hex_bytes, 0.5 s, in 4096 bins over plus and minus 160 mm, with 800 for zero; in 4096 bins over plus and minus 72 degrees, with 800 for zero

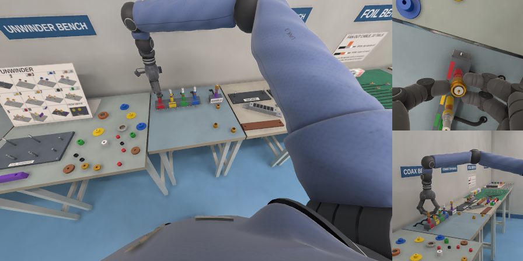R -229 459 672, 0 100 0, -38 0 92, 16, tips 0 -22 159, 15 18 160, -15 17 160. Base. Camera 564, 0 77 64, 100 0 0

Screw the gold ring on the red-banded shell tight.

7FB7FC7BF7FF808702D498007C280680084080380084E807800800800
